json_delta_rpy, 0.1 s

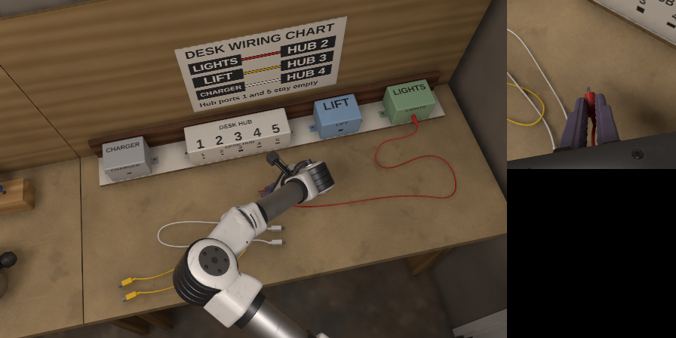R 769 -2 98, 39 39 -83, 65 -76 -5, 11. Base. Camera 315 139 1180, 44 -11 -89, -35 -93 -6

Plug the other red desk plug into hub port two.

{"arm": {"position": {"x": 9.3, "y": 10.0, "z": -0.9}, "rotation": {"roll": -0.8, "pitch": -0.8, "yaw": -3.9}, "grip": 0.00}}
